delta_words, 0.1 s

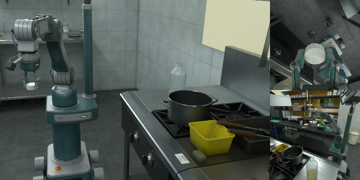R -365 345 976, 0 100 2, -95 -1 30, 36. Base. Camera 1487, 1 34 94, 100 -3 0

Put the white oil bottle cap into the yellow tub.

R right 0 tipaway 0 close 10 B563499503
